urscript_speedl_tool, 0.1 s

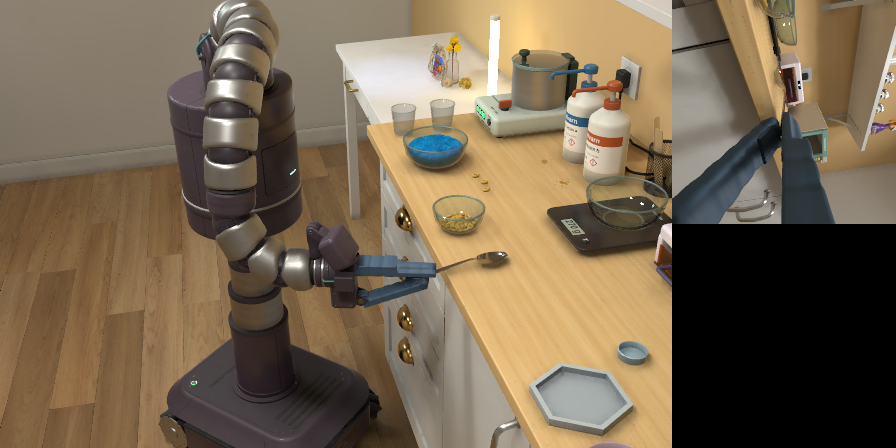R 128 822 1235, 99 -1 -13, -1 -100 -1, 4. Camera 831, -3 50 87, 100 5 0

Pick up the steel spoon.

speedl(in_tool([-0.001, 0.014, -0.002, 0.00, 0.00, 0.00]), a=5)
rq_move(255)
